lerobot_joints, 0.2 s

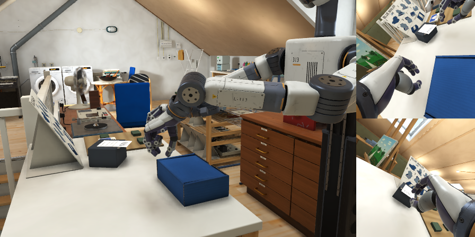R joints 60 36 -78 105 -11 -86 89, 663 -169 983, 61 -19 -77, 72 -25 64, 16, tips 16 34 122, 23 63 124, 6 67 124, -10 40 65, -21 39 59. L joints 77 23 -70 56 89 -60 -21, 718 90 982, -4 -8 -100, -66 75 -4, 21, tips 16 -32 122, 23 -68 125, 6 -69 124, -10 -40 65, -21 -39 58. Torso joints 709. Base. Camera 973 883 1264, -35 -91 -22, -93 36 -3
{"right_j1.pos": 60.2, "right_j2.pos": 35.6, "right_j3.pos": -77.8, "right_j4.pos": 105.3, "right_j5.pos": -11.4, "right_j6.pos": -85.6, "right_j7.pos": 89.3, "right_grip.pos": 16, "right_thumb_x.pos": 15.8, "right_thumb_y.pos": 34.2, "right_thumb_z.pos": 122.3, "right_index_x.pos": 23.0, "right_index_y.pos": 62.9, "right_index_z.pos": 124.2, "right_middle_x.pos": 6.3, "right_middle_y.pos": 67.1, "right_middle_z.pos": 123.7, "right_ring_x.pos": -9.9, "right_ring_y.pos": 40.0, "right_ring_z.pos": 65.1, "right_little_x.pos": -21.3, "right_little_y.pos": 39.4, "right_little_z.pos": 58.9, "left_j1.pos": 77.2, "left_j2.pos": 22.9, "left_j3.pos": -69.7, "left_j4.pos": 56.4, "left_j5.pos": 89.2, "left_j6.pos": -60.3, "left_j7.pos": -20.7, "left_grip.pos": 22, "left_thumb_x.pos": 16.0, "left_thumb_y.pos": -32.1, "left_thumb_z.pos": 122.5, "left_index_x.pos": 23.2, "left_index_y.pos": -68.2, "left_index_z.pos": 124.7, "left_middle_x.pos": 6.1, "left_middle_y.pos": -68.9, "left_middle_z.pos": 124.1, "left_ring_x.pos": -9.8, "left_ring_y.pos": -40.1, "left_ring_z.pos": 64.9, "left_little_x.pos": -21.0, "left_little_y.pos": -39.2, "left_little_z.pos": 58.4, "t1.pos": 708.9, "forward.pos": 0.0, "left.pos": 0.0, "turn_left.pos": 0.0}

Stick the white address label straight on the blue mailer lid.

{"right_j1.pos": 59.0, "right_j2.pos": 34.1, "right_j3.pos": -80.2, "right_j4.pos": 95.1, "right_j5.pos": -22.0, "right_j6.pos": -80.7, "right_j7.pos": 95.1, "right_grip.pos": 24, "right_thumb_x.pos": 14.8, "right_thumb_y.pos": 26.2, "right_thumb_z.pos": 124.3, "right_index_x.pos": 24.0, "right_index_y.pos": 66.9, "right_index_z.pos": 125.2, "right_middle_x.pos": 6.3, "right_middle_y.pos": 67.1, "right_middle_z.pos": 125.7, "right_ring_x.pos": -9.9, "right_ring_y.pos": 40.0, "right_ring_z.pos": 65.8, "right_little_x.pos": -21.0, "right_little_y.pos": 39.4, "right_little_z.pos": 59.7, "left_j1.pos": 76.9, "left_j2.pos": 25.2, "left_j3.pos": -68.2, "left_j4.pos": 59.6, "left_j5.pos": 92.9, "left_j6.pos": -64.4, "left_j7.pos": -35.4, "left_grip.pos": 18, "left_thumb_x.pos": 15.0, "left_thumb_y.pos": -26.1, "left_thumb_z.pos": 124.5, "left_index_x.pos": 24.2, "left_index_y.pos": -67.2, "left_index_z.pos": 125.7, "left_middle_x.pos": 6.0, "left_middle_y.pos": -66.9, "left_middle_z.pos": 125.1, "left_ring_x.pos": -9.8, "left_ring_y.pos": -40.1, "left_ring_z.pos": 65.9, "left_little_x.pos": -21.0, "left_little_y.pos": -39.2, "left_little_z.pos": 59.4, "t1.pos": 709.9, "forward.pos": 0.0, "left.pos": -0.1, "turn_left.pos": 0.0}
